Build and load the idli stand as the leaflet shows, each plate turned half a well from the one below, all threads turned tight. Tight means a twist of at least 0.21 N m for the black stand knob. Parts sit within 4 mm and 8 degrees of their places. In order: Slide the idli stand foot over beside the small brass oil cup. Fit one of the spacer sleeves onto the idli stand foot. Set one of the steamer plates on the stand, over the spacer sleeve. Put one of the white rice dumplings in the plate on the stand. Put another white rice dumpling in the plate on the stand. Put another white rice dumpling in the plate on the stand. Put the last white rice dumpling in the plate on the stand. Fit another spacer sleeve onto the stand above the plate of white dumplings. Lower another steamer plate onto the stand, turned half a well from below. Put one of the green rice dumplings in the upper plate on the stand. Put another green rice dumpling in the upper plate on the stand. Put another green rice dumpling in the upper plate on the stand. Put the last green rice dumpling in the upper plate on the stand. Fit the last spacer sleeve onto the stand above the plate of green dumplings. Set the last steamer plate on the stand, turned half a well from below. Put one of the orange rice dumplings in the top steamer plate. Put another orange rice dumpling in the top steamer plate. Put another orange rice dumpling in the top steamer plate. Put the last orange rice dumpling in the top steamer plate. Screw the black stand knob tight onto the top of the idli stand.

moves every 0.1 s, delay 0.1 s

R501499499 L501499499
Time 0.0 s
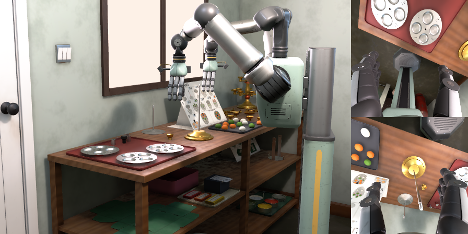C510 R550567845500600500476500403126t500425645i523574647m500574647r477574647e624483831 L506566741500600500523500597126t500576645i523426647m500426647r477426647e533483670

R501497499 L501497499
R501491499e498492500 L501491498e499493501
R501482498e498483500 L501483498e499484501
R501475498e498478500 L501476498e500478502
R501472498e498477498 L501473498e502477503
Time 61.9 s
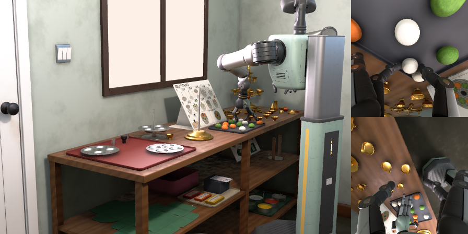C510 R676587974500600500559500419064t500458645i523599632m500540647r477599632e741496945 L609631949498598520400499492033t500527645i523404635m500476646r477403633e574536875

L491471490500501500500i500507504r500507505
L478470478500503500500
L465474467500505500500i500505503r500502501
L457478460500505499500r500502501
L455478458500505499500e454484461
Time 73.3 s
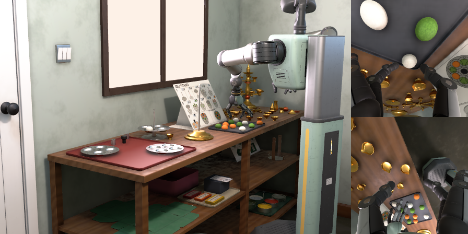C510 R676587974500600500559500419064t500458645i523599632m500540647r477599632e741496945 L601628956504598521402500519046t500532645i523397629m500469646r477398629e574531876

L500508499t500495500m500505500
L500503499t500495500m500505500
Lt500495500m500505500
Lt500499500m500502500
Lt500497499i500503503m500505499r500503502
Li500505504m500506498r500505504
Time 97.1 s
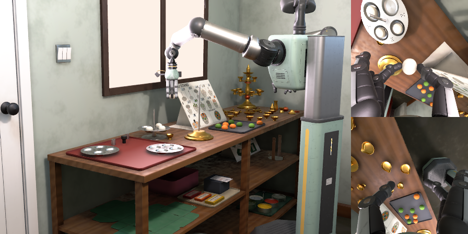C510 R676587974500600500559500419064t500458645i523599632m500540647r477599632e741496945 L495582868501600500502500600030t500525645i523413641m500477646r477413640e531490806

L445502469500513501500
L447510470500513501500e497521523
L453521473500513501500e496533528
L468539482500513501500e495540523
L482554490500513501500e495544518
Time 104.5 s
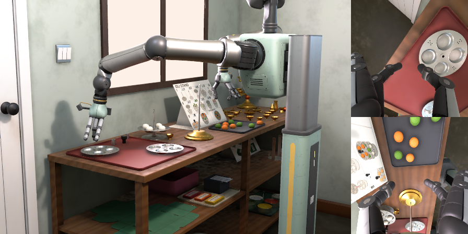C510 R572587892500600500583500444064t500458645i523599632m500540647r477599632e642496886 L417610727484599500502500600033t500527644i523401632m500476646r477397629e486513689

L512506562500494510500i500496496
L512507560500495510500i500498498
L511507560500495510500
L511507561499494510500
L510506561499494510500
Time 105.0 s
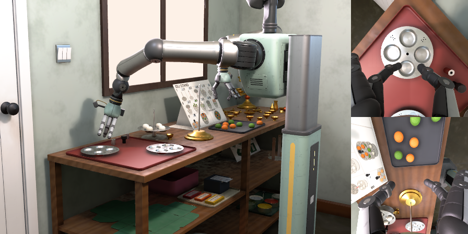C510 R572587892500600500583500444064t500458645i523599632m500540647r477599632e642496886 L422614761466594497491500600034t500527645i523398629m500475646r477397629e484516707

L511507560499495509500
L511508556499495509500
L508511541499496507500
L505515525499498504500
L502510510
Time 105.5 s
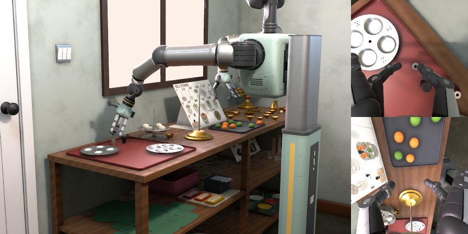C510 R572587892500600500583500444064t500458645i523599632m500540647r477599632e642496886 L426618792452587491482500598034t500527645i523398629m500475646r477397629e491524738

hold
hold
L501499498
hold
hold
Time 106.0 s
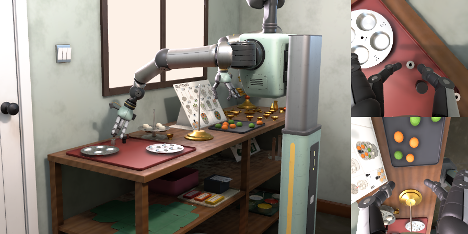C510 R572587892500600500583500444064t500458645i523599632m500540647r477599632e642496886 L427621795451587490481501598034t500527645i523398629m500475646r477397629e493526743

hold
hold
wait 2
L500499497
L499500496
hold
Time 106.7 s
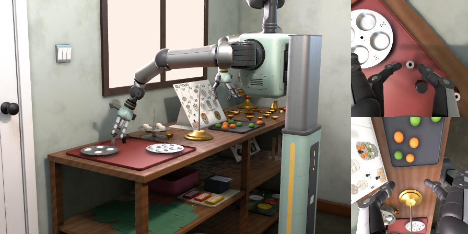C510 R572587892500600500583500444064t500458645i523599632m500540647r477599632e643496886 L427621795451587490481501598034t500527645i523398629m500475646r477397629e493526742

hold
hold
L499505499t500499500m500501500
L498512500t500496500m500504500
L499514500
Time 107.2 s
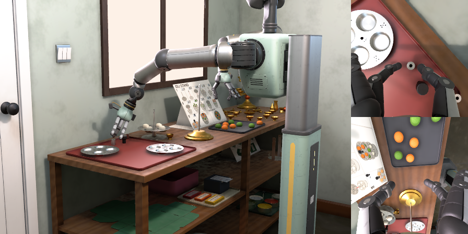C510 R572587892500600500583500444064t500458645i523599632m500540647r477599632e643496886 L426622794451587490481501598034t500527645i523398629m500475646r477397629e493527743

L499512499t500496500m500504500
L500510499t500496500m500504500
L501509499t500496500m500504500
L501506498t500496500m500504500
Lt500496500m500504500
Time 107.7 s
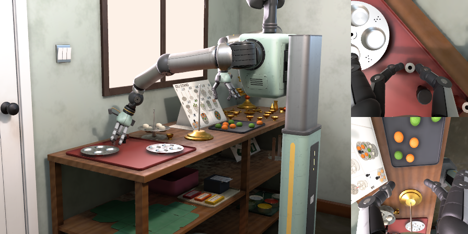C510 R572587892500600500583500444064t500458645i523599632m500540647r477599632e643496886 L425629795451587490481501598023t500521645i523398629m500481646r477397629e495532746

Lt500496500m500504500
Lt500496499i500501501m500507498r500501501
Lt500492497i500506505m500515494r500506505
L501496499t500487495m500521491
L503485500i500506505m500520491r500506505
L507472503t500486494i500506505m500521491r500506505
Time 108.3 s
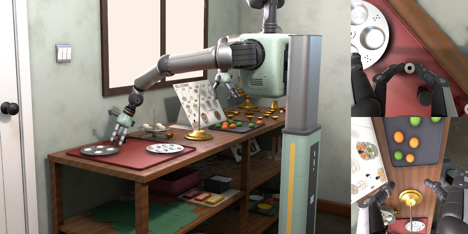C510 R572587892500600500583500444064t500458645i523599632m500540647r477599632e643496886 L425630795451587490481501598017t500518645i523402633m500484646r477402633e495533746

L518467512500504500500t500485494i500507505r500506505
L530468523501508500500i500507505m500522490r500507505e498474500
L537471529500511500500i500507504
L540474531500511500500t500485494i500507504m500523490
L541474533500511500500i500506504r500503502
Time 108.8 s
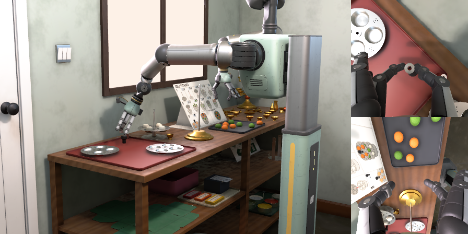C510 R572587892500600500583500444064t500458645i523599632m500540647r477599632e643496886 L436614804450587496491500600016t500518644i523411639m500485646r477410640e493520744

L540475532500510500500i500506503r500504502
L541475533500510500500
L541476532500510500500
L541475532500511500500i500503501r500503502
L540475532500511500500i500503501r500504502
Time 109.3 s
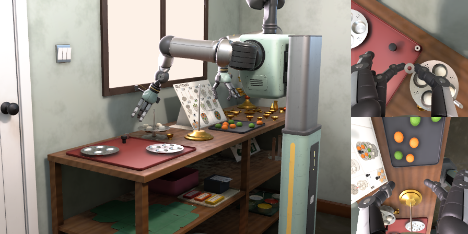C510 R572587892500600500583500444064t500458645i523599632m500540647r477599632e643496886 L458601823450586506511500599016t500518644i523419644m500485646r477415642e498511751

L539475531500510500500
L537476530500510500500
L530481524500508499500
L522487516500506499500r500502501
L511492507
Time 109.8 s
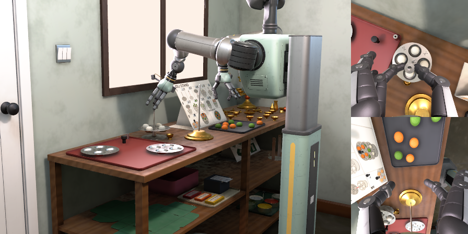C510 R572587892500600500583500444064t500458645i523599632m500540647r477599632e642496886 L479588841452587515530500595016t500518644i523422645m500485646r477419644e507504761

L503497501501501500500
hold
hold
hold
hold
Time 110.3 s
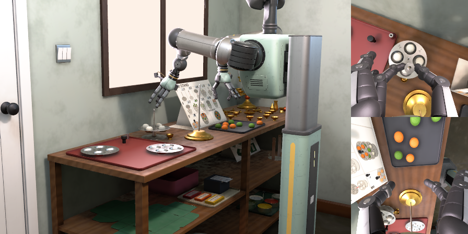C510 R572587892500600500583500444064t500458645i523599632m500540647r477599632e642496886 L481587842453587516532499595016t500518644i523422645m500485646r477421645e507504761

L493501501
L484503503
L483505503
L486506503
L493506501
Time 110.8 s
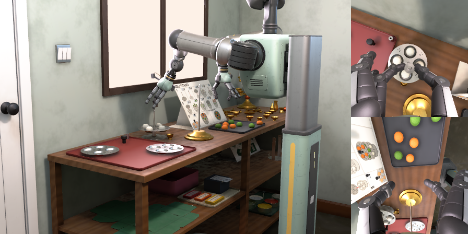C510 R572587892500600500583500444064t500458645i523599632m500540647r477599632e642496886 L476589844453587516532500595016t500518644i523422645m500485646r477421645e507505762

L498505499
L501505498
L501505498
hold
L500501499
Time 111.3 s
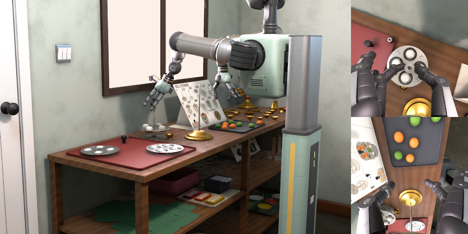C510 R572587892500600500583500444064t500458645i523599632m500540647r477599632e642496886 L474592844453586516532500595016t500518644i523422645m500485646r477421645e507508762

hold
hold
hold
hold
L500511499
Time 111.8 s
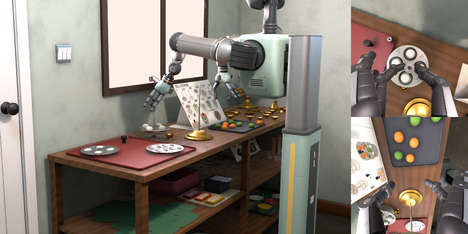C510 R572587892500600500583500444064t500458645i523599632m500540647r477599632e642496886 L474593844453587516532500595016t500518644i523422645m500485646r477421645e508508763

L500524499
L501533498
L501539498
L501537499t500490496m500513494
L501531498t500490497
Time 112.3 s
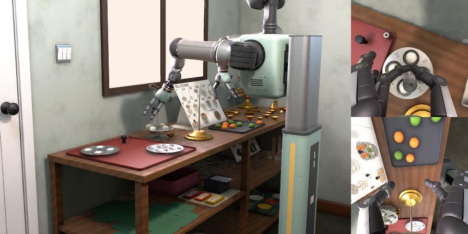C510 R572587892500600500583500444064t500458645i523599632m500540647r477599632e642496886 L473606844453587516532500595000t500510642i523422645m500497641r477421645e508516764

L501522498t500506503i500475484m500491505r500477484
L501510498t500503503m500495505
Lt500500502m500497504r500481486
Lm500502501
Lt500501500m500499500r500497498
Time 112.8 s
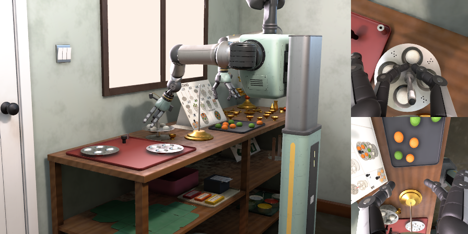C510 R572587892500600500583500444064t500458645i523599632m500540647r477599632e642496886 L474616844453587516532500595003t500512644i523400631m500492646r477401631e509522765

L500496498t500505500m500493500
L500493498t500506500m500491500
L502491498
L505490497
L510491495
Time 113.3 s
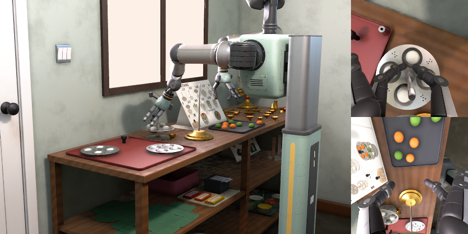C510 R572587892500600500583500444064t500458645i523599632m500540647r477599632e642496886 L474613844453586516532500595013t500516645i523397629m500486646r477397629e508520765

L516494493
L520498491
L522502491
L517508493
L509513496
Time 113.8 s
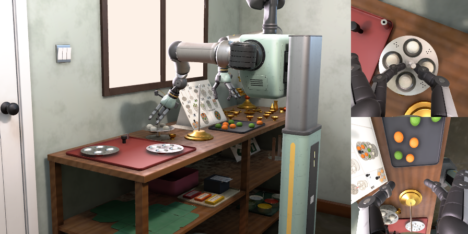C510 R572587892500600500583500444064t500458645i523599632m500540647r477599632e642496886 L482612841452586517532499595015t500517645i523397629m500484646r477398629e507518763

L501512499
L494508500
L492504501
L492500501
L492499501
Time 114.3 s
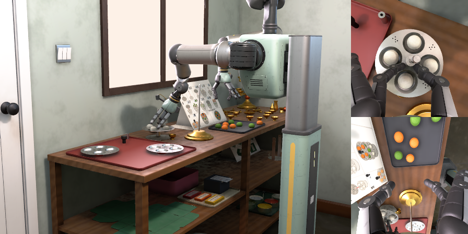C510 R572587892500600500583500444064t500458645i523599632m500540647r477599632e642496886 L482617841453587516532500595015t500517645i523397629m500484646r477398629e508521764

L491499501
L493499501t500501500
Lt500497499i500501501m500506498r500501501
L499499499t500493498i500506505m500511496r500504504
Lt500488496m500517493r500506505
